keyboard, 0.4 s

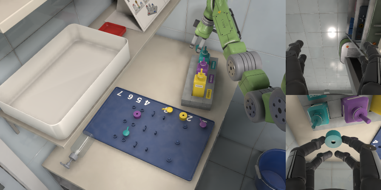R 200 840 988, -23 97 10, -40 0 -92, 30, tips 18 -22 146, 18 23 146, -18 10 142, -18 -10 142. L -259 910 110, 0 100 0, 51 0 86, 126, tips 18 74 147, 18 -74 147, -18 -74 147, -18 74 147. Base. Camera 1873, -5 77 64, 100 7 0

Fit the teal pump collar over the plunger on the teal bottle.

R> d32 r3 w25 q7 x15
